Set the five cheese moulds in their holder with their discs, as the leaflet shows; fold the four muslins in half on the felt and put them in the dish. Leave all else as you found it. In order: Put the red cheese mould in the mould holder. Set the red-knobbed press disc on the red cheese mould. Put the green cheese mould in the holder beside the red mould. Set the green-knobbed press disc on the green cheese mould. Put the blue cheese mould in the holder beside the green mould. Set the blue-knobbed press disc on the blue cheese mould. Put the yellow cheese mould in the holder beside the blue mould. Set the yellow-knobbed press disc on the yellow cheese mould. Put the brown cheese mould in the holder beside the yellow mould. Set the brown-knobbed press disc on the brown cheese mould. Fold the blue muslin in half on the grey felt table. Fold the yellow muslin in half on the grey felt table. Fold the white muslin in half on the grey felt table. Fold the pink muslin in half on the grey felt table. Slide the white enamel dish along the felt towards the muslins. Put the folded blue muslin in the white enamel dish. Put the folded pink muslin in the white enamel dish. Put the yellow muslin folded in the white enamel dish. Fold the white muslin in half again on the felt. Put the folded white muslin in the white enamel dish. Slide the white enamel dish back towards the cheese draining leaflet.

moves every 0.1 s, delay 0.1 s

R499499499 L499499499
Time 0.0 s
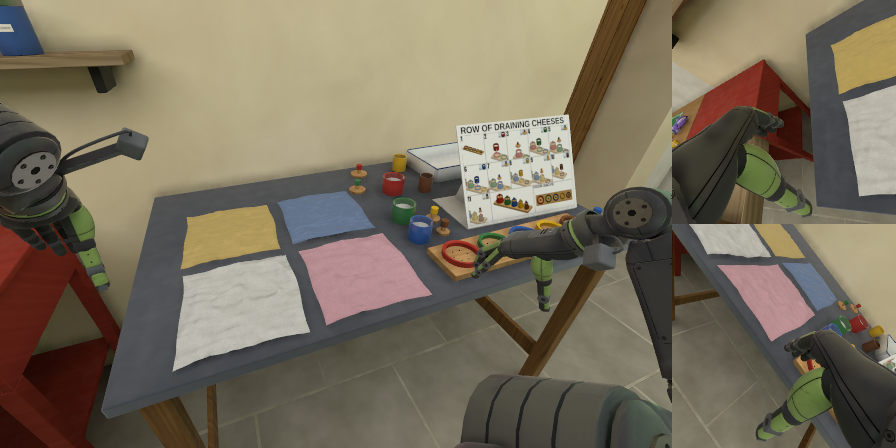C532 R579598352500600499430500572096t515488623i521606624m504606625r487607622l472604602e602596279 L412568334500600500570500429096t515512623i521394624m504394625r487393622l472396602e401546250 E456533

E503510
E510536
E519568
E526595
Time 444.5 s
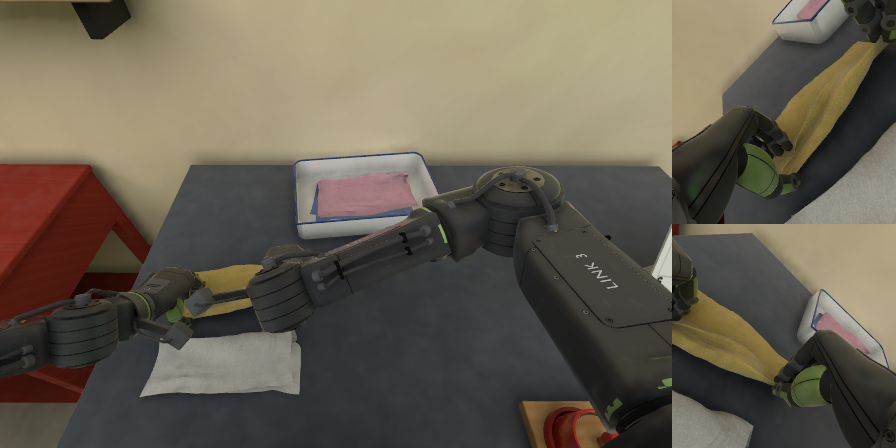C549 R477625321500600506486494599000t513537626i517549625m505548626r487547622l472549609e554567315 L432636317501600510485510402029t514481625i521438625m504437625r487437621l472435609e368556254 E500550

hold
Lt501490499
Lt501493499r500501500l501501500
Lt502489498i500504499m500502500r500506500l501506500
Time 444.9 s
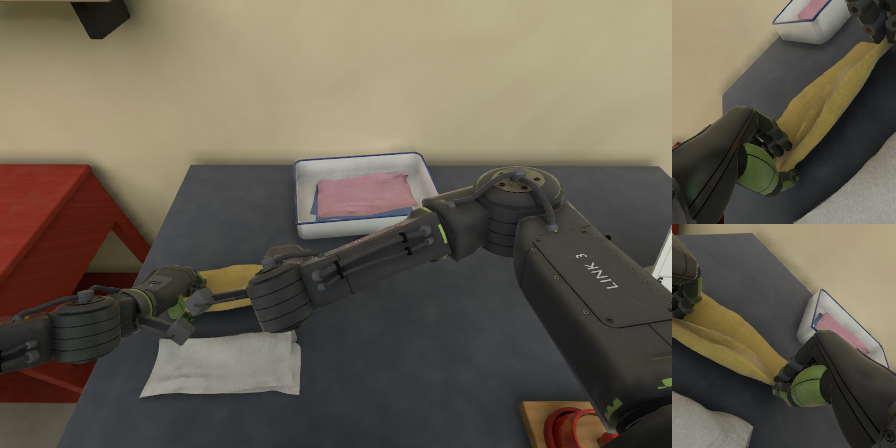C549 R477625321500600506486494599000t513537626i517549625m505548626r487547622l472549609e554567315 L432636318501599510485510402023t514476625i521438625m504438625r487437621l472435609e368556255 E500550

Lt502483496i500508498m500504499
Lt502479494i500510497m500505498
Lm500505498r500503500l500503500
Lt501493498
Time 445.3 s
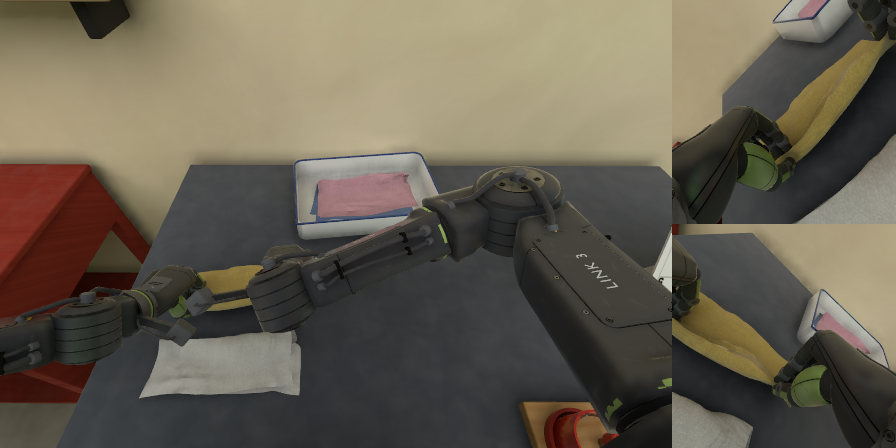C549 R477625321500600506486495599000t513537626i517549625m505548626r487547622l472549609e554567315 L432637318501599511485511402002t516460621i521445624m504442624r487443621l473441609e369557255 E500550

L501499499t500498500i500502500m500501501r500502500l500502500
Lt500501501i500501500r500502500l500502500
Lt500503501i500501500r500502500l500502500
Lt500504501i500501500r500502500l500502500
Lt499504502r500502500l500502500
Lt500498500i500503500m500502500
L501500500t501492497i499506498m500503499
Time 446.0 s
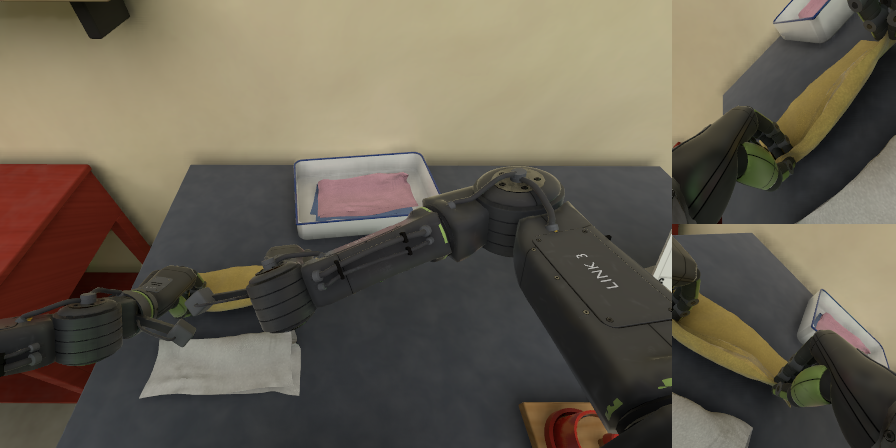C549 R477625321500600506486494599000t513537626i517549625m505548626r487547622l472549609e554567315 L432637318501599511485511402002t516461622i521445624m504443624r487447622l472445609e368557255 E500550

L501500501t501488495i499509497m501505498r500501500l500501500
Lt501487495
L501500502r500501500
L501500503i500509497m500504499l500501500
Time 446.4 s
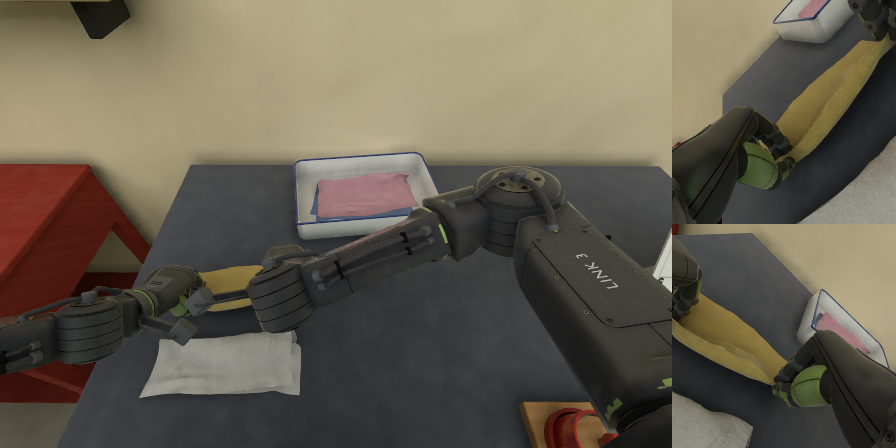C549 R477625321500600506486494599000t513537626i517549625m505548626r487547622l472549609e554567315 L432637318501599511485511402000t516460622i520446625m505445624r487448622l472446609e369557256 E500550

Lr500501500
L500500502m500505499
L501500503t501486495r500501500l500501500
L501500503t501485495i499509496m500505498r500501500
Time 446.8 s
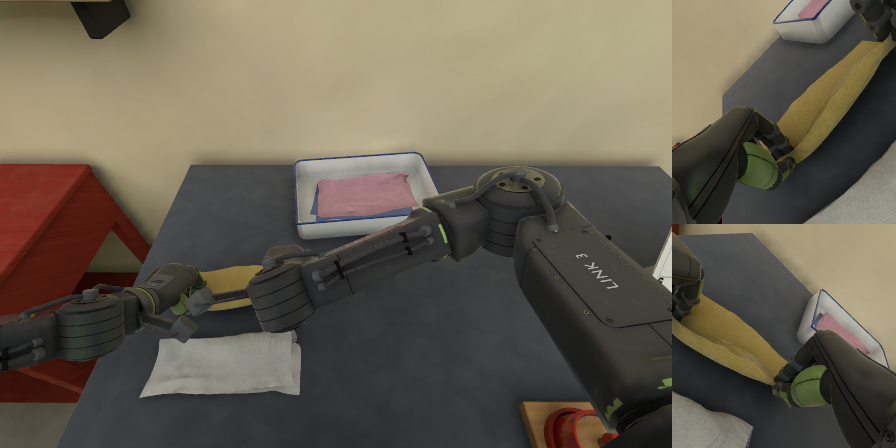C549 R477625321500600506486494599000t513537626i517549625m505548626r487547622l472549609e554567315 L432637319501599511485511402000t516461622i521446625m504446625r487449622l472447609e369557256 E500550

Lr500501500l500501500
Li499510496r500501500
hold
Ll500501500
hold
L500499501m500505498
L500496500
L500493500t502485494i500511496
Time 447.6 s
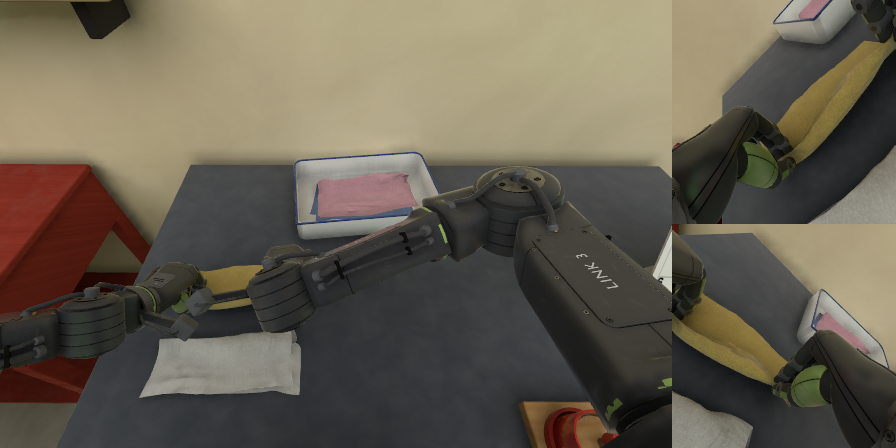C549 R477625321500600506486494599000t513537626i517549625m505548626r487547622l472549609e554567315 L432637320501599511485511402000t516460623i520446625m504446625r487451622l472449609e369557257 E500550

L500489498r500501500
L500487498m501506497
L500487498500501500500t501484494
L500488499499502500500
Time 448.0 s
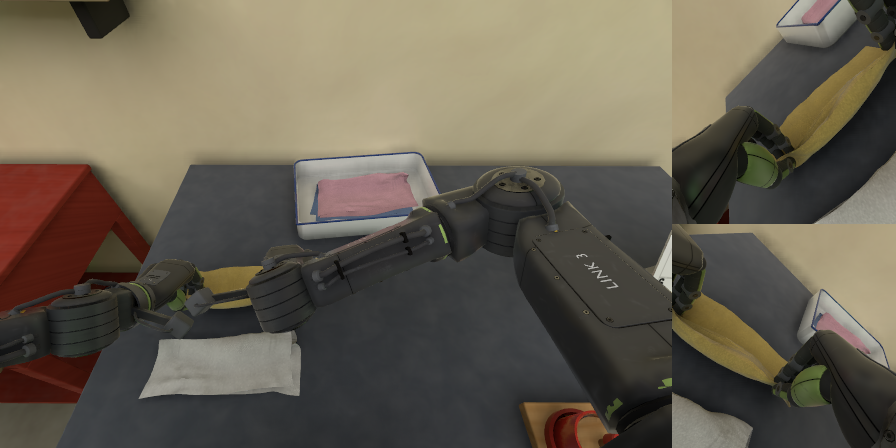C549 R477625321500600506486494599000t513537626i517549625m505548626r487547622l472549609e554567315 L432633319501599511485511402000t516460623i521446625m504445625r487451622l472449609e368556254 E500550

L500488500
L500488500500501500500l500501500
L499488500500501500500
L499489500499501500500i499511496
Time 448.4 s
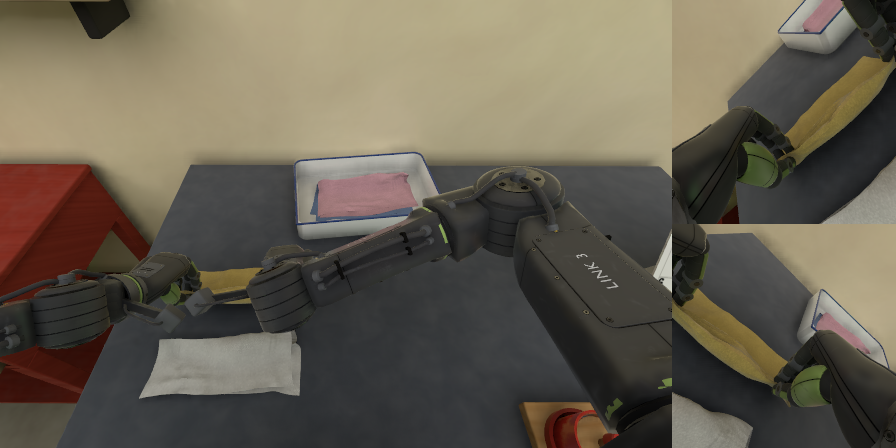C549 R477625321500600506486494599000t513537626i517549625m505548626r487547622l472549609e554567315 L431629319501599510483510402000t516460623i521446625m504445625r487452622l472449609e368554251 E500550

L500492499499501500500
L500495499
Lr500501500
hold
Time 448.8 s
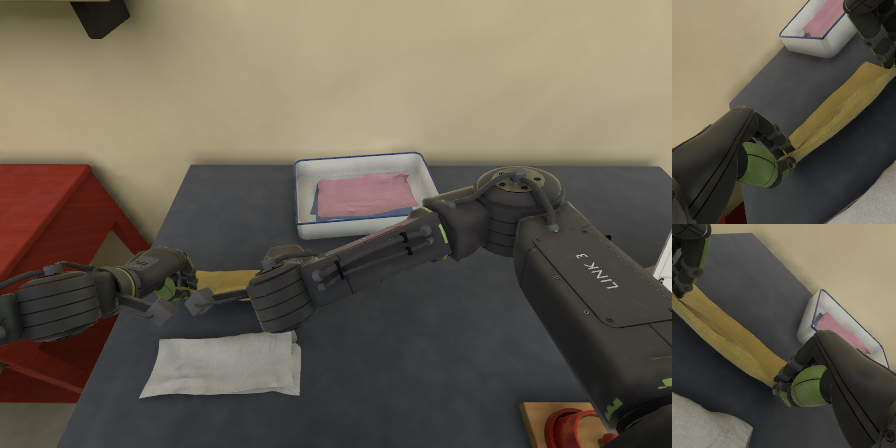C549 R477625321500600506486494599000t513537626i517549625m505548626r487547622l472549609e554567315 L431625319501600509482509402000t516461623i522446625m504445625r487452622l472450609e367553249 E500550

hold
R500493502 L501494503
R500487506500499500500 L500487506500500501500
R501481511500498500500 L500481510
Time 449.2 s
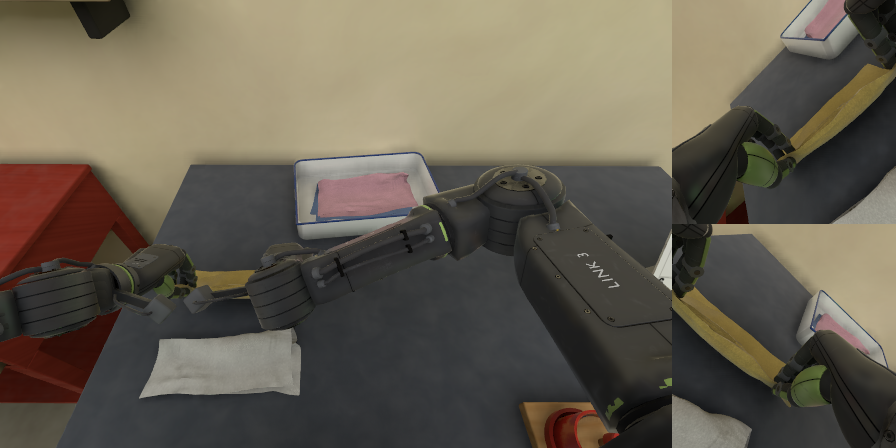C549 R477623322500600506486495599000t513537626i517549625m505548626r487547622l472549609e554566315 L431624321501600509482509402000t516461623i522446625m504445625r487452622l472450609e367553249 E500550

R502477514500498500500 L502477513499500500500
R503476514501497500500 L505476514
R505477514501497500500 L506478513
R508479513500498500500 L508480511499500501500
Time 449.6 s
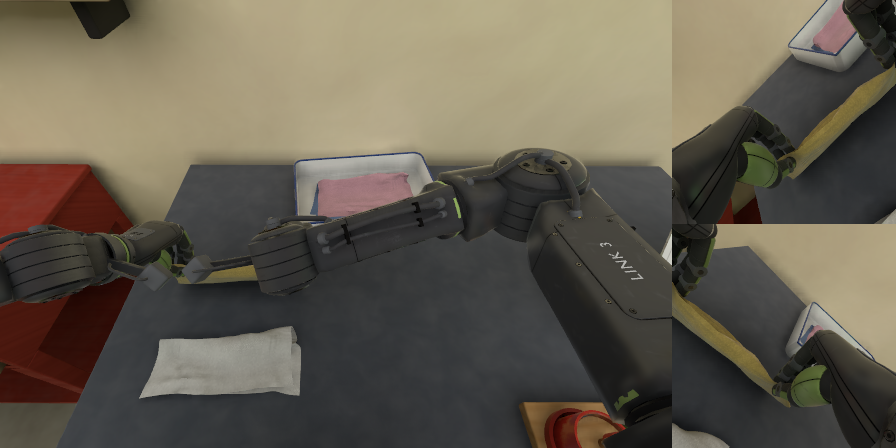C549 R477614328500600506482494598000t513537626i517549625m505548626r487547622l472549609e557561316 L432615326501600508482508402000t516461623i522446625m504445625r487452622l472450609e368551252 E500550

R510481512500498500500 L510481511
R513483513 L514482512
R516483514500499500500e518486500 L516483512500499500500e507493524
R519484514500498500500 L519484513500498500500
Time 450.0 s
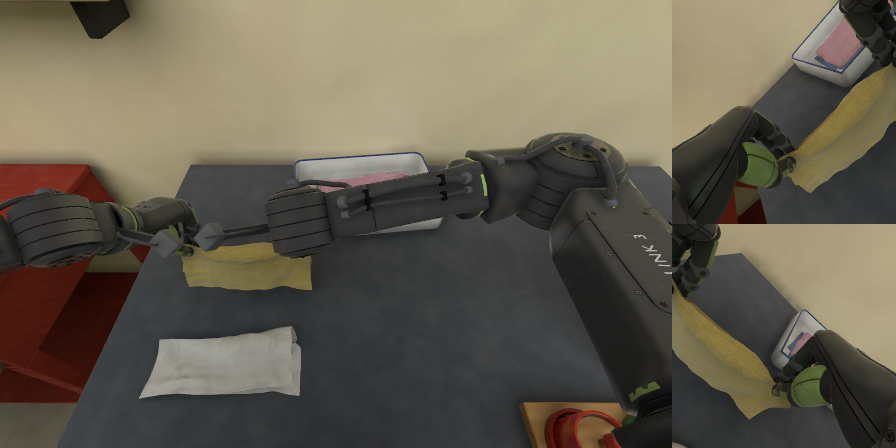C549 R482606334500600506480494598000t513537626i517549625m505548626r487547622l472549609e563556316 L436607332500600507482507402000t516461623i522446625m504445625r487452622l472450609e369550259 E500550

R521485515 L521485513
R522486515500499500500 L523486513500499500500
R523488514500499500500 L524487512499499500500
R524489513500498500500 L524489511
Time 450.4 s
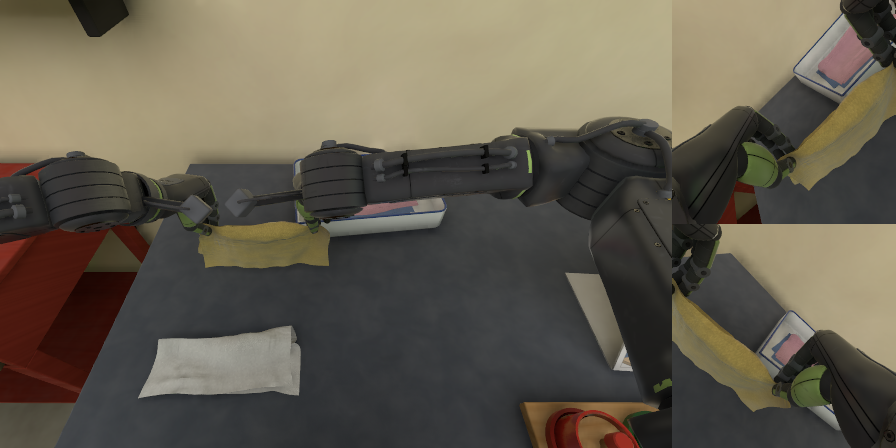C549 R491600341500600505478495597000t513537626i517549625m505548626r487547622l472549609e573551314 L445601338500600506484506401000t516461623i522446625m504445625r487452622l472450609e374546271 E500550

R524490511 L524490510500499500500
R524491510501498500500 L524491509
R524492509e524495491 L524492509500498500500
R524493509500499500500e521494491 L524493508
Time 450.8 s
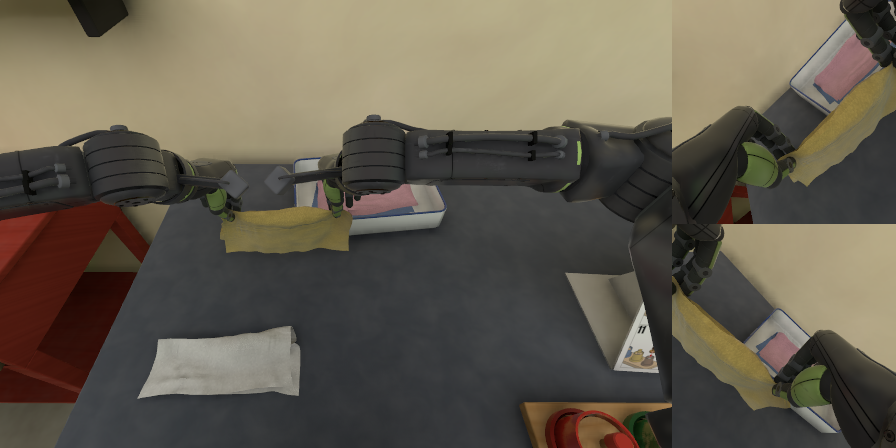C549 R501596346500600506475494597000t513537626i517549625m505548626r487547622l472549609e583549311 L455597342500600506485506401000t516461623i522446625m504445625r487452622l472450609e380544282 E500550

R524493510500498500500e521496490 L524493508500498500500
R525494510e522499489 L524494508
R526494510500499500500e522497488 L525494508501498500500
R525494510500498500500 L526494508
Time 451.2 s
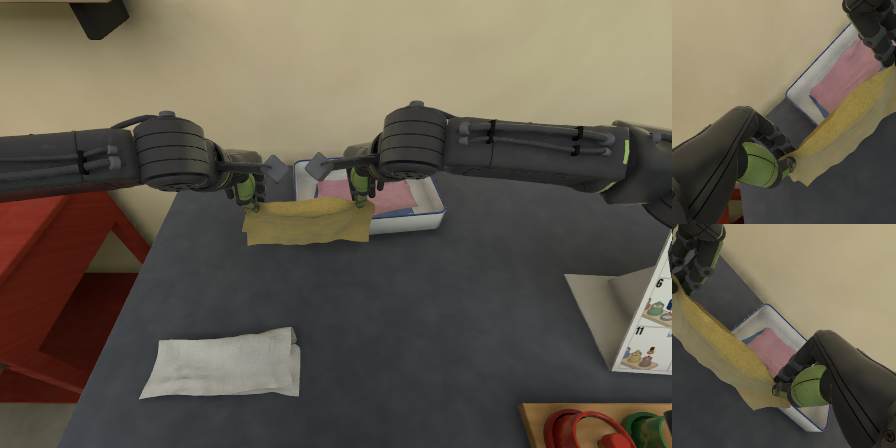C549 R511594350500600506473494596000t513537626i517549625m505548626r487547622l472549609e593548307 L465596346500600505488505401000t516461623i522446625m504445625r487452622l472450609e389542292 E500550

R525495510 L526495508500499500500
R526496510500499500500 L526495508500498500500
R526497509500498500500 L525497507e527495518
R521498508 L521498505501499500500
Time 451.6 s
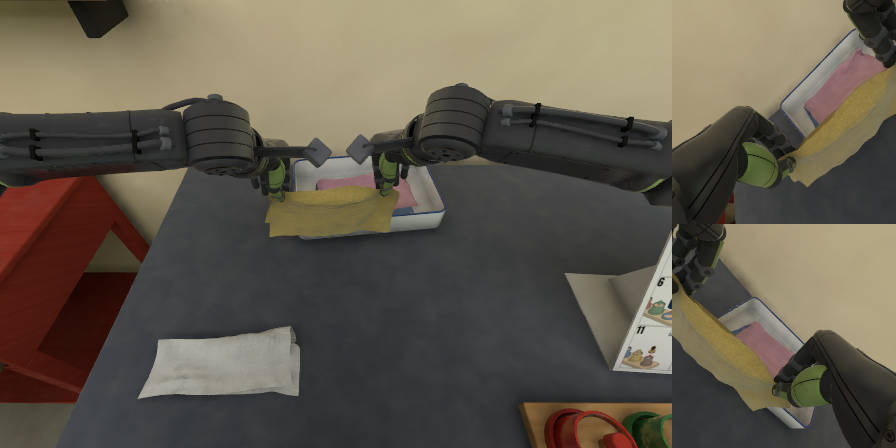C549 R522592355500600506470495595000t513537626i517549625m505548626r487547622l472549609e601547301 L476593350500600506491505401000t516461623i522446625m504445625r487452622l472450609e399540301 E500550

R515498505 L515498503501499500500
R507499502 L507499501
hold
hold
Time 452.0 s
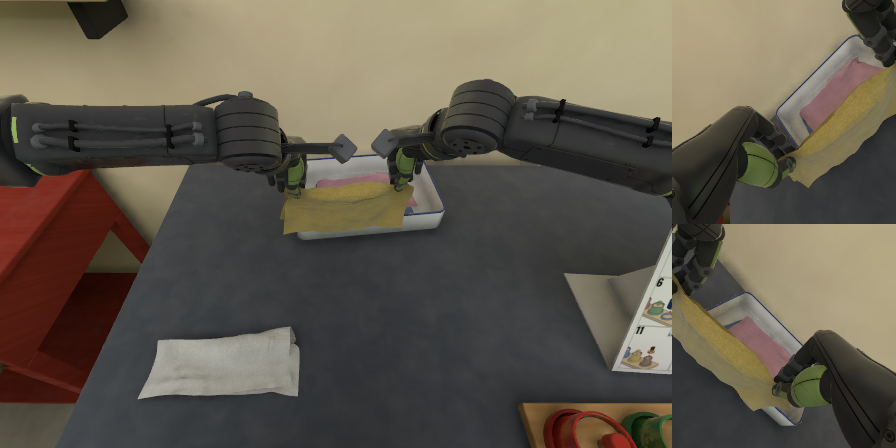C549 R527592357499600506469494595000t513537626i517549625m505548626r487547622l472549609e605547298 L481593352500600506492506401000t516461623i522446625m504445625r487452622l472450609e405540305 E500550

hold
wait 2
R499499499 L499499499
hold
hold
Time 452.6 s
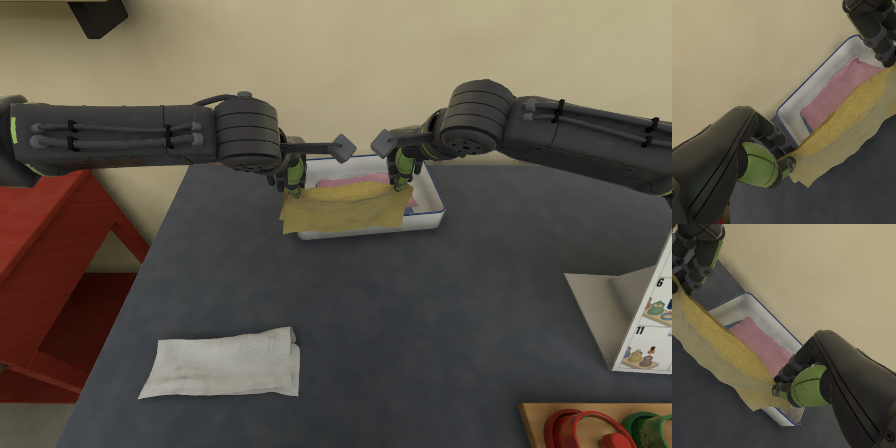C549 R527592357499600506469494595000t513537626i517549625m505548626r487547622l472549609e605547298 L481593352500600506492506401000t516461623i522446625m504445625r487452622l472450609e405540305 E500550

L499499499
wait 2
R501503496 L501503497
R502508494 L503508494
R504514491 L505514490
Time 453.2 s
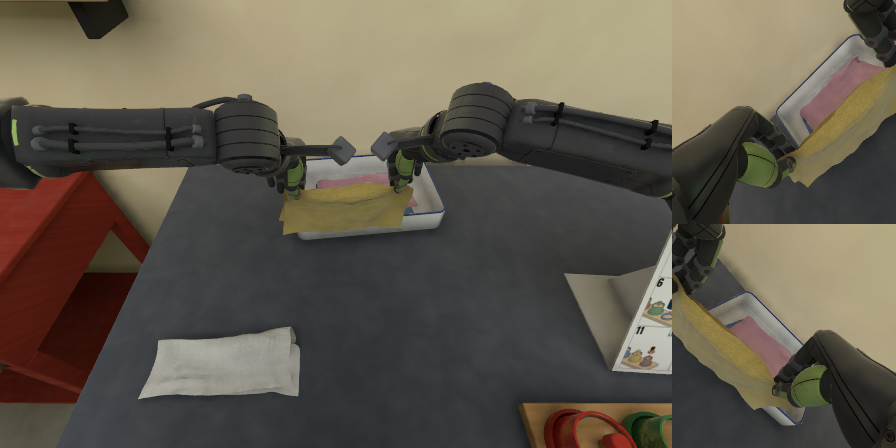C549 R528594357500600506469495595000t513537626i517549625m505548626r487547622l472549609e605548298 L481594352500600506492506401000t516461623i522446625m504445625r487452622l472450609e405540305 E500550

R506517489 L506517489
R507519488 L506519488
R506519488 L506520488
R505520487 L505520488e507508504
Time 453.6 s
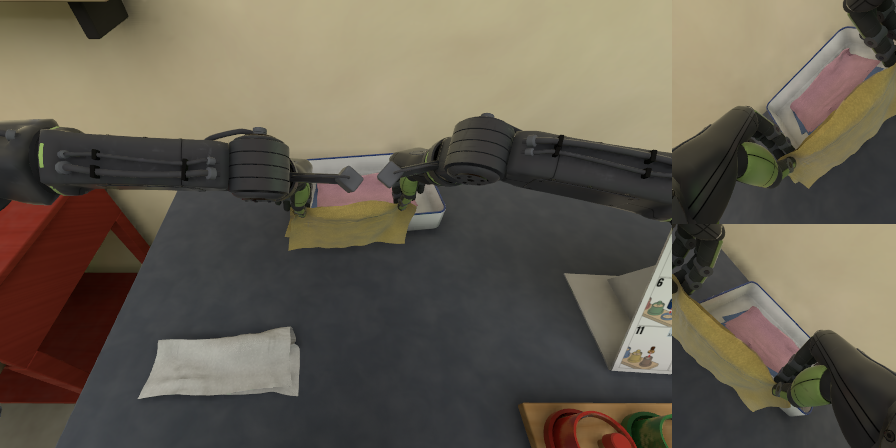C549 R530601353500600506470494595000t513537626i517549625m505548626r487547622l472549609e608552295 L484602347500600506492506401000t516461623i522446625m504445625r487452622l472450609e406544306 E500550

R504519488 L504520488499500500500
R504518488 L504519488
R504520487 L505520486
R504518485500499501500 L504517485
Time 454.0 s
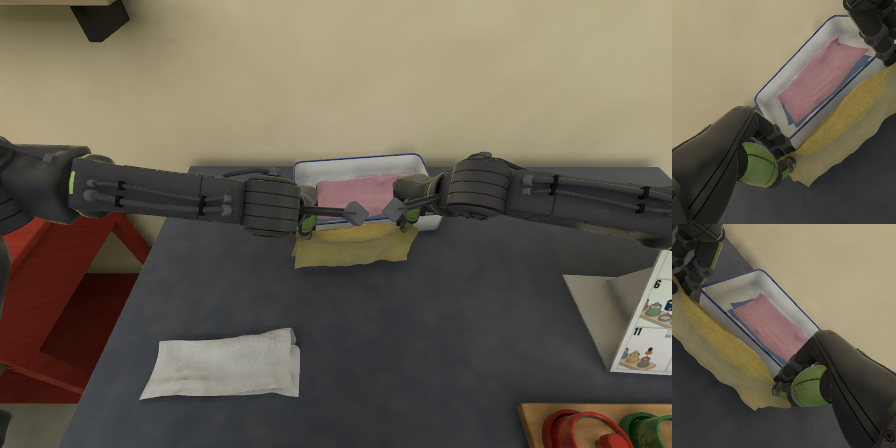C549 R532612348500600506470494595000t513537626i517549625m505548626r487547622l472549609e611557292 L486613342500600505492505400000t516461623i522446625m504445625r487452622l472450609e409550307 E500550

R503517484 L503517485
R502516483500500500500 L502517484
R502516483 L502517482
R502516483 L501516482e506509502
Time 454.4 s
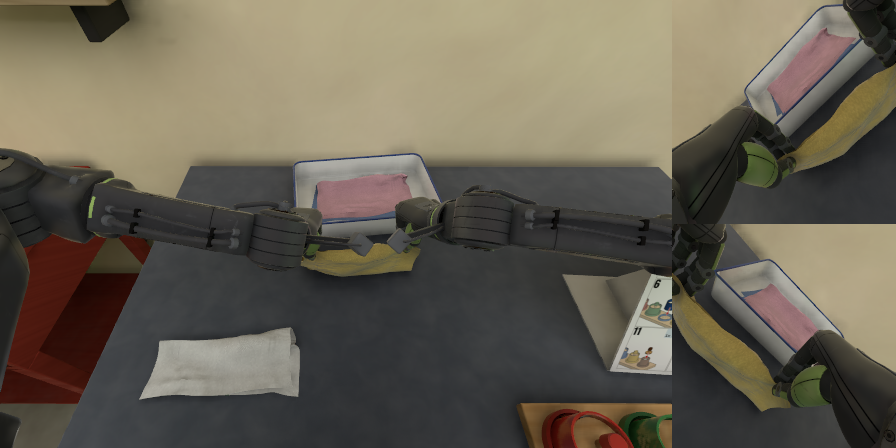C549 R534620341499600506469494595000t513537626i517549625m505548626r487547622l472549609e613561289 L487621336499600506492505400000t516461623i522446625m504445625r487452622l472450609e410556308 E500550

R501515482e502507496 L501516482
R501515481e502505496 L500515482
R500513482 L500514481
R500515481 L500515480
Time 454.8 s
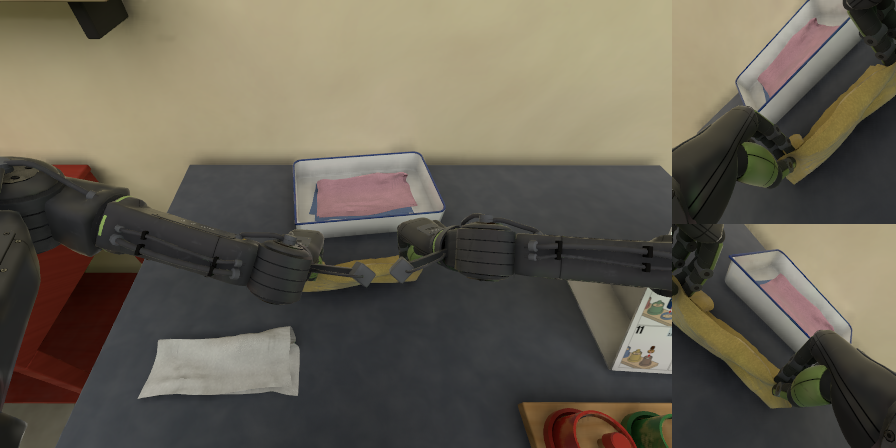C549 R534625334499600506469494595000t513537626i517549625m505548626r487547622l472549609e615563286 L488627328499600506492506400000t516461623i522446625m504445625r487452622l472450609e412559309 E500550

R500513480 L500514480
R499511479 L500513480
R499510479 L500512480
R499507482 L499509483
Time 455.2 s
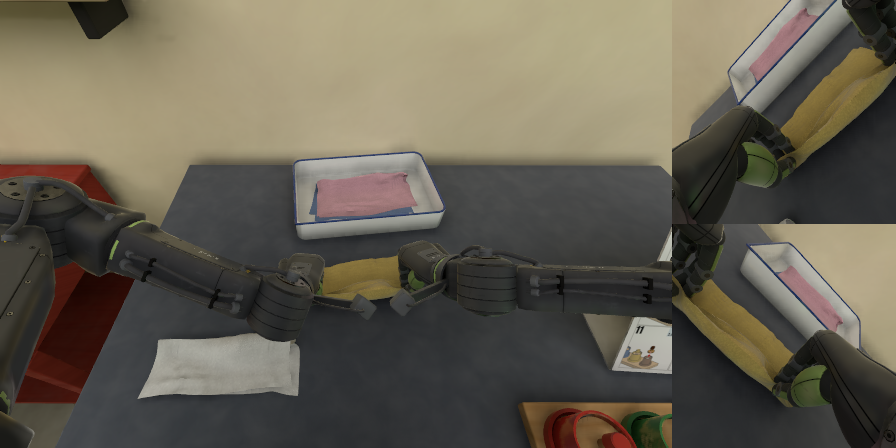C549 R534631325499600506469494595000t513537626i517549625m505548626r487547622l472549609e616568283 L488633320499600506492506400000t516461623i522446625m504445625r487452622l472450609e414565309 E500550

R499504486 L499507488
L499503493
R500500498 Lm500507498
hold
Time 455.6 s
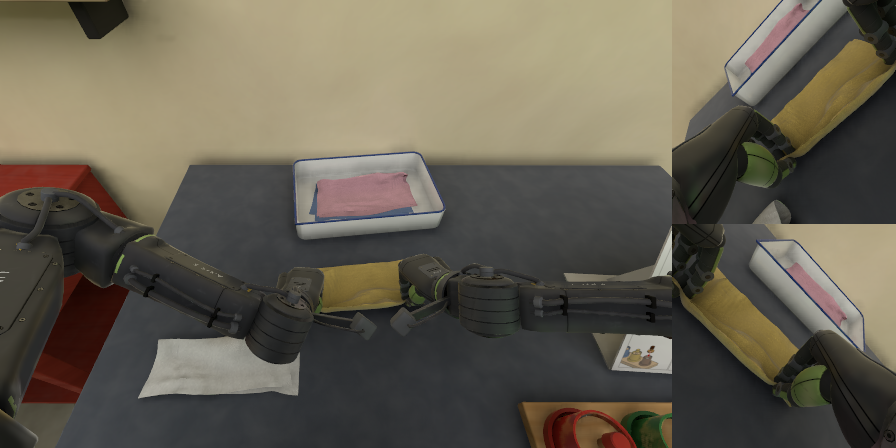C549 R534633321500600506469494595000t513537626i517549625m505548626r487547622l472549609e617570282 L488635316499600506492506400000t516461623i522446626m504446625r487452622l472450609e415569308 E500550

R499499499
Lt501482493i498512495
hold
L499500500499500500500l500501500
L499501500498500500500m501507497
L500502500497500500500
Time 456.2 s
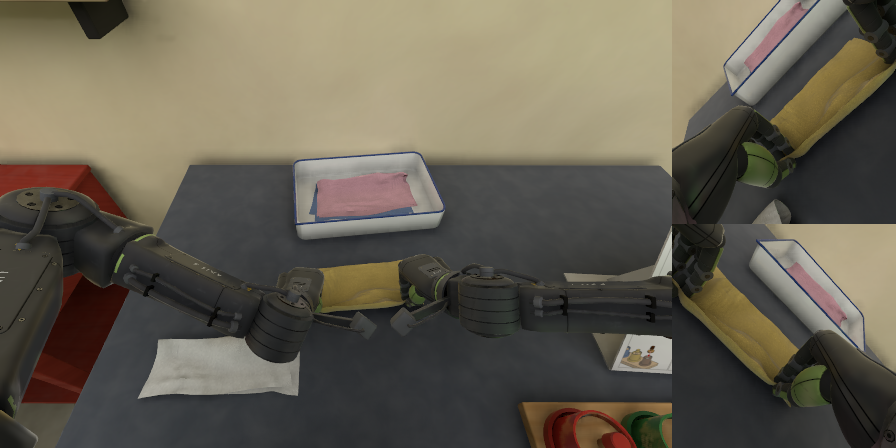C549 R534633321500600506469494595000t513537626i517549625m505548626r487547622l472549609e617570282 L488636316499600505492504400000t516461623i520447625m503446626r487452622l472451609e415569308 E500550

L500503500496500500500r500501500
L499503500497500500500e500496501
L499502500497500500500e500496501
hold
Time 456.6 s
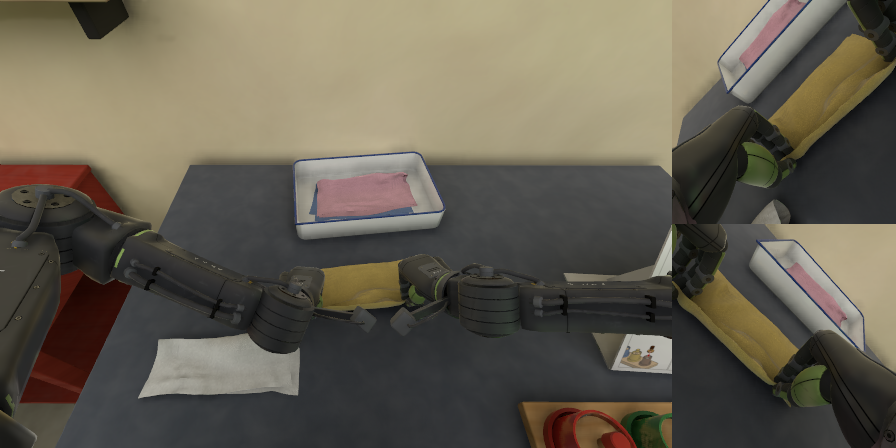C549 R534633321500600506469494595000t513537626i517549625m505548626r487547622l472549609e617570282 L488636316499600500492500400000t516462624i520447625m504447625r487453622l472451609e415568308 E500550

hold
L499502499
hold
Li500511496
L499502500t501489496i500505498m500500499r500494501l499495501
Lt500503500i500493500m500491500r499487501l499484501
L499502501t499513501i500484500m500485500r499480500l500479500
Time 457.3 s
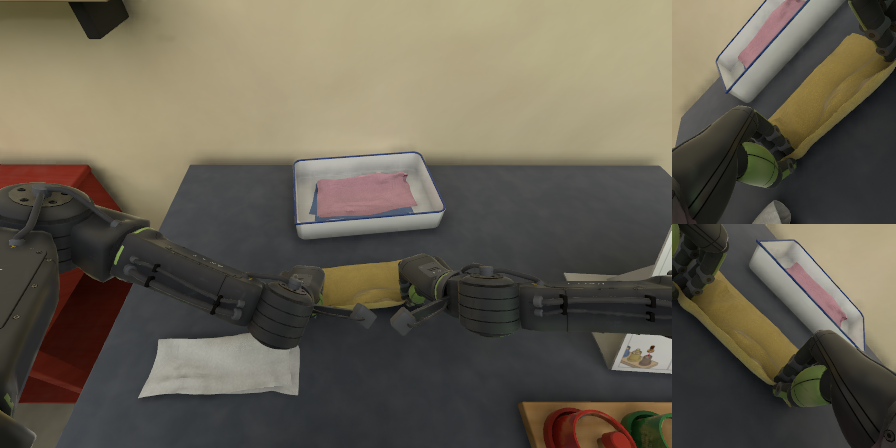C549 R534633321500600506469494595000t513537626i517549625m505548626r487547622l472549609e617570282 L488636316499600499492499400000t516462624i521447625m504447625r487450622l471449610e415567309 E500550

L499502502t499515500i500484500m500484500r500485500
L500500502t499512501i500483501m500486501r501492499l501492499
L500500502t500505500i500486501m500489501r501495500l501496499
L499501502t500501500i501489501m500492501
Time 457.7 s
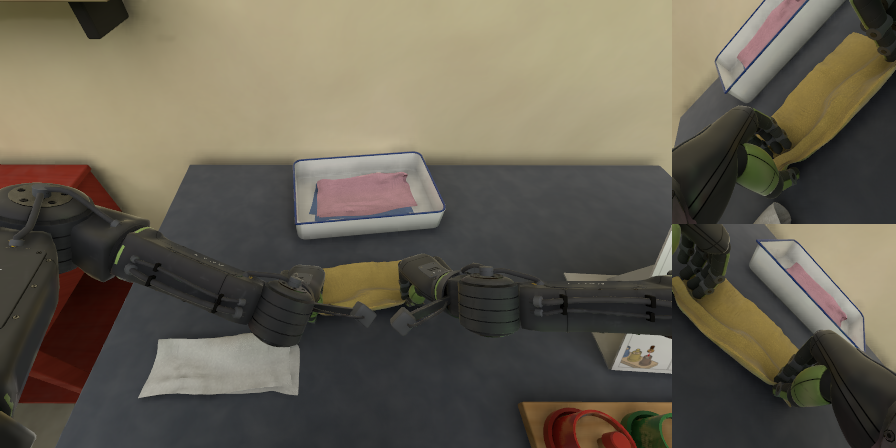C549 R534633321500600506469494595000t513537626i517549625m505548626r487547622l472549609e617570282 L489637317499600498492498400029t515476624i521433624m504431624r487433622l472430609e414567308 E500550

L499501502r500497500
L499501502
L499501502m500498501
L499501502i500497501
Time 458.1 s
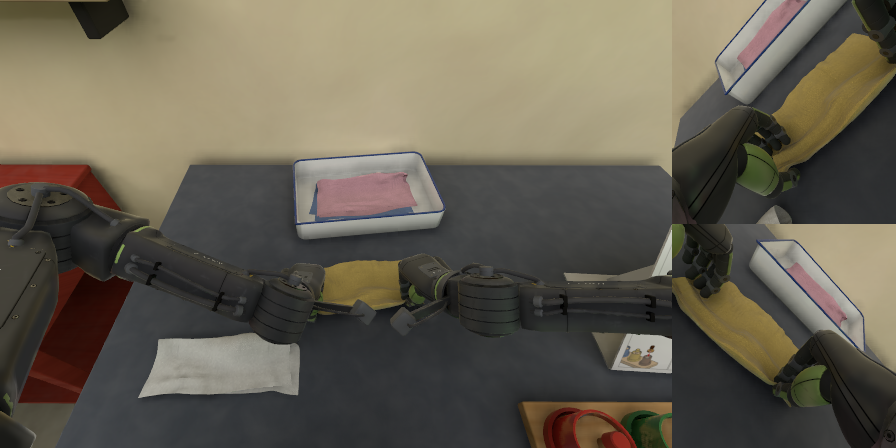C549 R534633321500600506469494595000t513537626i517549625m505548626r487547622l472549609e617570282 L489637318499600499492499400034t515476624i521428625m504427624r487430622l472428609e414567308 E500550

L499501503m500499502
Li500498501m500500502
L499501502i500498501
Li500499501
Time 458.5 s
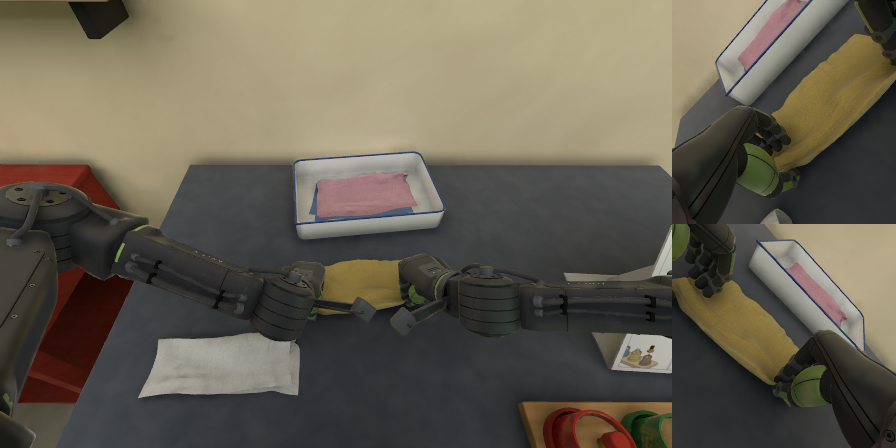C549 R534633321500600506469494595000t513537626i517549625m505548626r487547622l472549609e617570282 L489636319499600499492499400032t515476624i521428625m504430625r487430622l472428609e414567308 E500550

Li500499501m500498501
Lt500496499i500501500m500500501r500505500l500505500
Lt501491498i500504499m500502499
Lt501489498i500505499m500503499
Lt500493499
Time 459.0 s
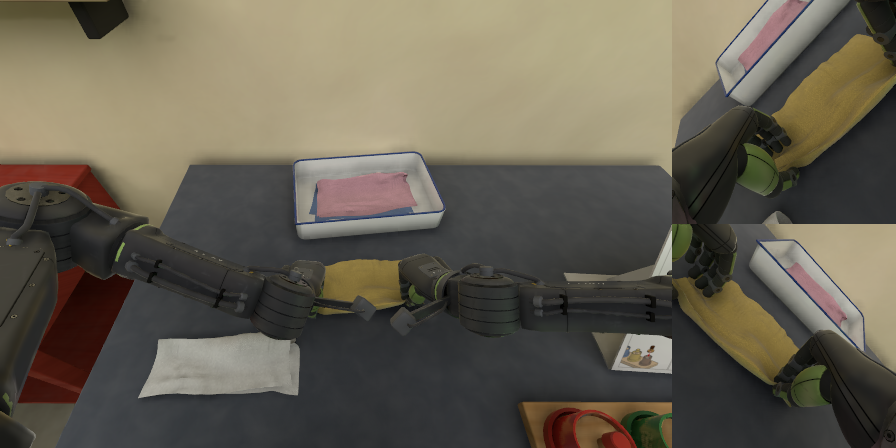C549 R534633321500600506469494595000t513537626i517549625m505548626r487547622l472549609e617570282 L489636319499600499492499400027t515473623i521430625m504432625r487434622l472432609e414567308 E500550

Lt500498500r500501500l500501500
Lt499501501i500501500r500502500l500502500
Li500501500
Lt499502501r500502500l500502500
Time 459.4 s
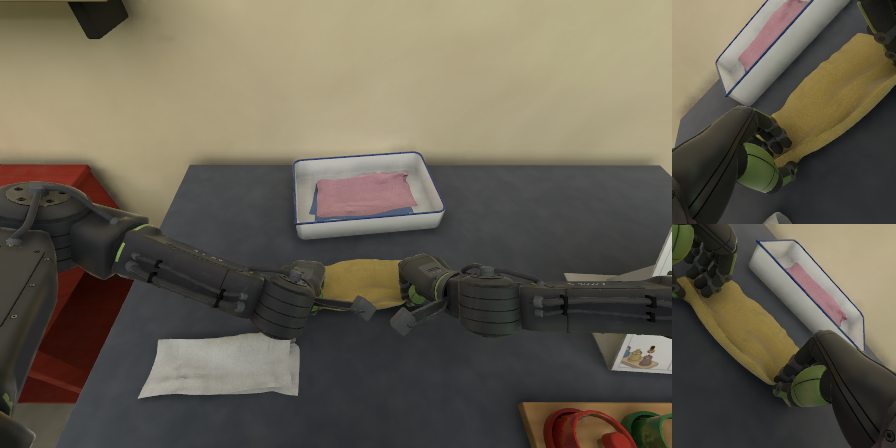C549 R534633321500600506469494595000t513537626i517549625m505548626r487547622l472549609e617570282 L489637319499600499492499400019t516467623i521432625m504433624r487436622l472433609e414567308 E500550

hold
Lt500502500
L499501499t500506501i500497501m500497501r500496500l500496501
L499501500t500513501i500491501m500490501r500489500l500487501
L499501501t500517501i500487501m500486501r500484500l501486500
L499501502i500486500m500487500r500488500l501487499
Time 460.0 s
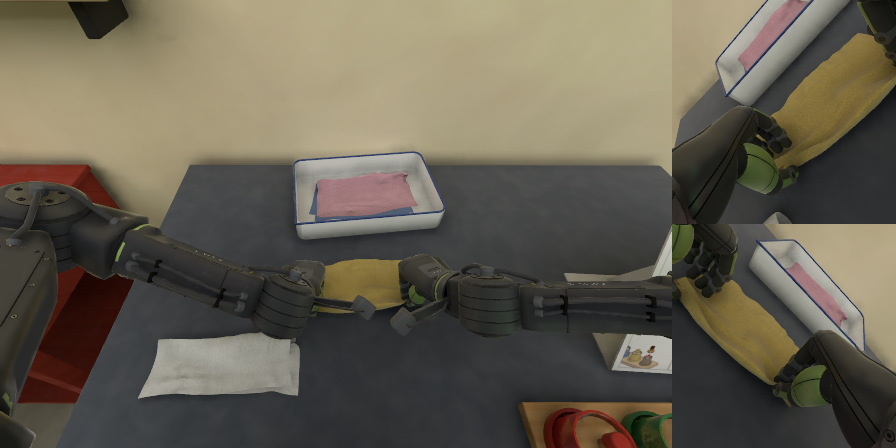C549 R534633321500600506469494595000t513537626i517549625m505548626r487547622l472549609e617570282 L489637319499600499492499400028t515474624i521432625m504431625r487433622l472430610e414567308 E500550

L499501503i500487500m500489500r500491500l500492499
L499501503i500489500m500492501
L499501503i500491500m500494501
L499501503
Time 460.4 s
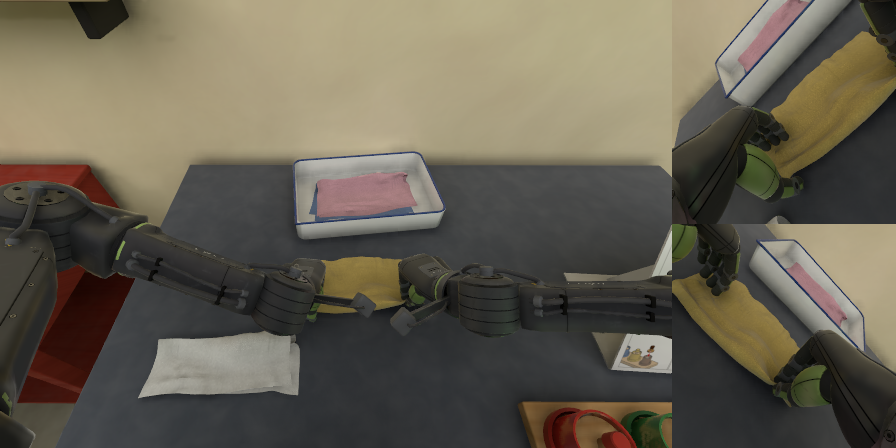C549 R534633321500600506469494595000t513537626i517549625m505548626r487547622l472549609e617570282 L489636320499600499492499400053t515487625i521419625m504418625r487419622l472417609e414567308 E500550

L499501503
L499501502i500499500m500497501
L499501501
Li500501500
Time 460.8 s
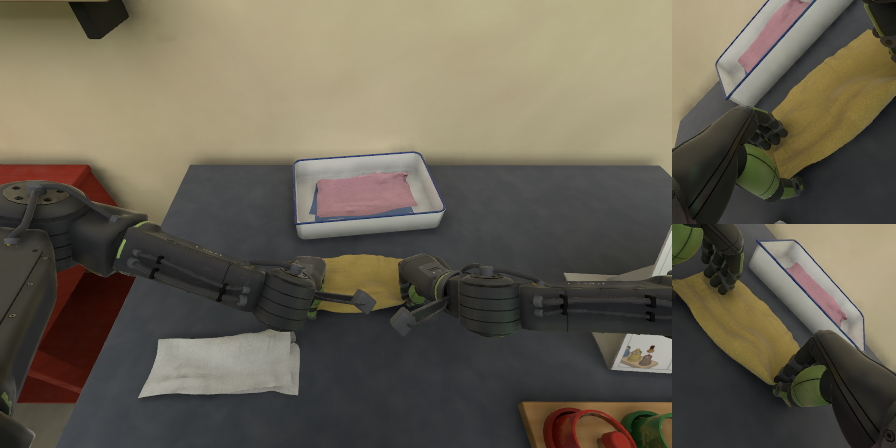C549 R534633321500600506469494595000t513537626i517549625m505548626r487547622l472549609e617570282 L489636322499600499492499400057t515487625i521414625m504418625r487419622l472417609e414567309 E500550

Li500502500
Li500502500m499497501
Lt500507500i500495501m499489501r500493500l500494500
L499501500t500510499i500491500m499484500r500489500l501492499
L499501501t500509500i500489500m500483500r500491500
L499502503i500491499m500487500
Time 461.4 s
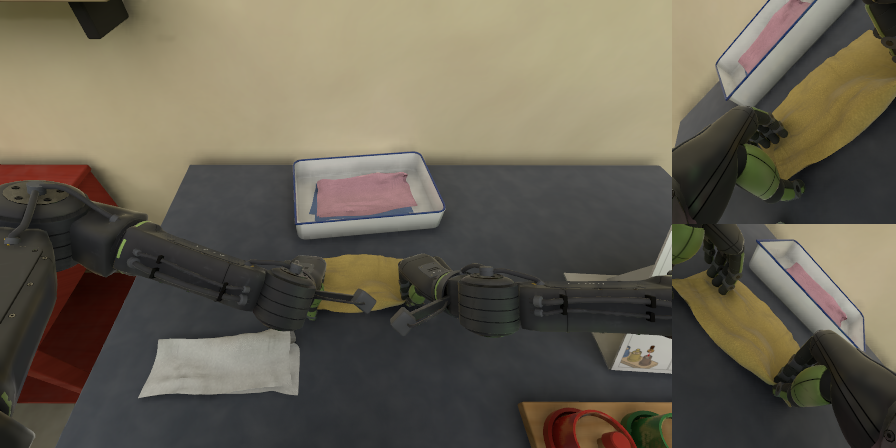C549 R534633321500600506469494595000t513537626i517549625m505548626r487547622l472549609e617570282 L489636322499600499492499400066t515493625i521412626m503412625r487413622l472411609e414566309 E500550

L499501503t500502500
L499501503i500498500
L499501503i500503501m500496501
L499501503i500505501m500497501
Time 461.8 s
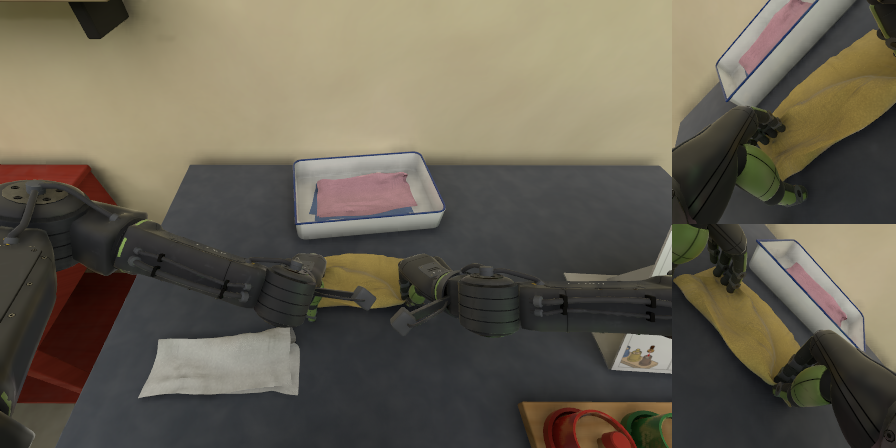C549 R534633321500600506469494595000t513537626i517549625m505548626r487547622l472549609e617570282 L489636323499600499492499400079t515498624i521403625m504404625r487408622l473409608e414566309 E500550

Lm500499501
L499502501
Li500502499m500499500
hold
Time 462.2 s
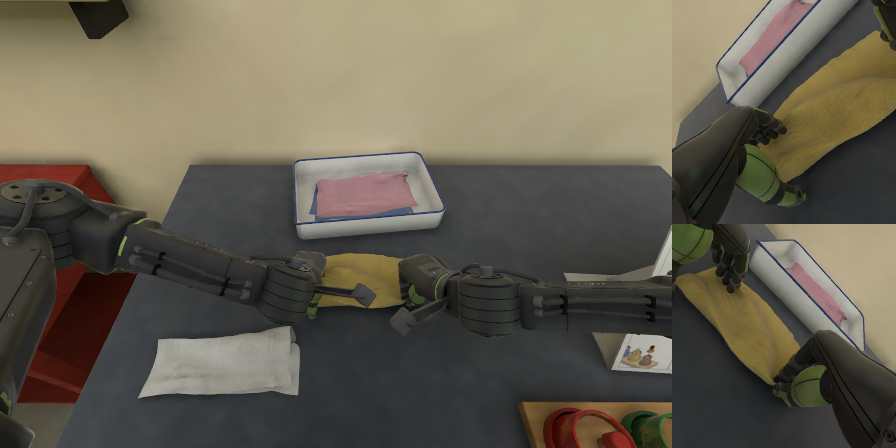C549 R534633321500600506469494595000t513537626i517549625m505548626r487547622l472549609e617570282 L489636324499600499492499400076t515498624i521408626m504406625r487408622l473409608e414566309 E500550

Lm501499500
L499500499
L499495499i500499500m501499501
L499490498500500500500m500500501
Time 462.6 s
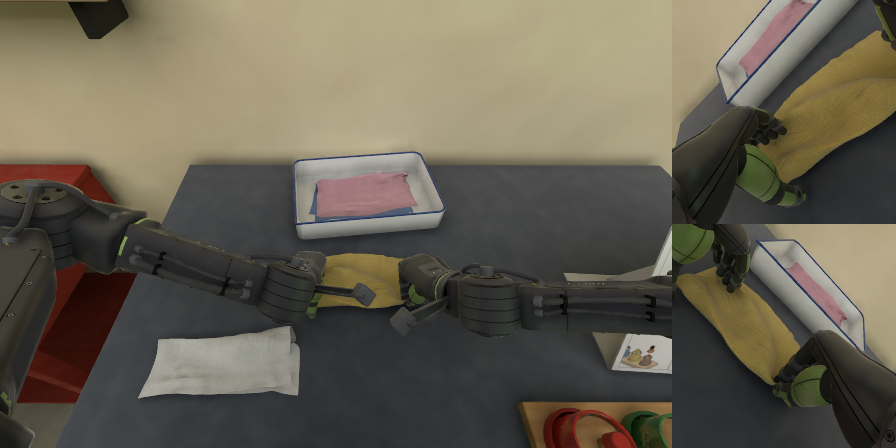C549 R534633321500600506469494595000t513537626i517549625m505548626r487547622l472549609e617570282 L489636324499600499492499400075t515498624i521409625m504407625r487408622l473409608e414566308 E500550

L499486496503500500500m500502500e500492502
L499485494505500500500e501493502
L498490492506500499500m500502500e501499500
L498494492505500499500e500500500
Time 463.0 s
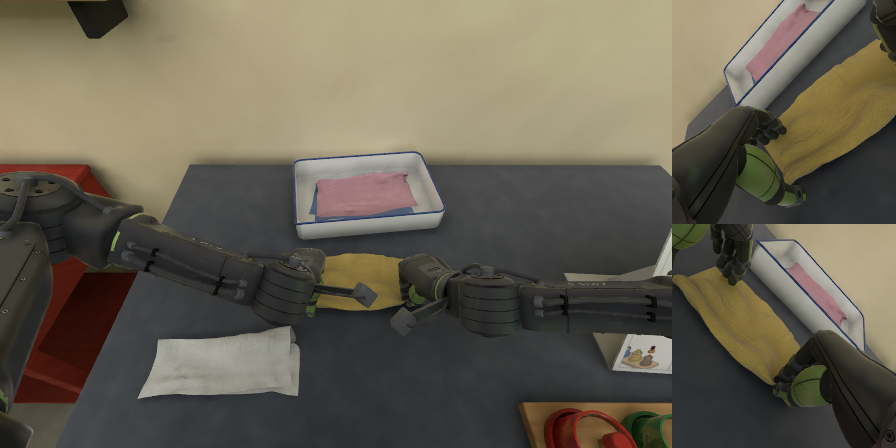C549 R534633321500600506469494595000t513537626i517549625m505548626r487547622l472549609e617570281 L489632323499600503492503400075t515498624i521409625m504407625r487408622l473409608e414564309 E500550

Le501501500
L499499498501500500500
hold
hold
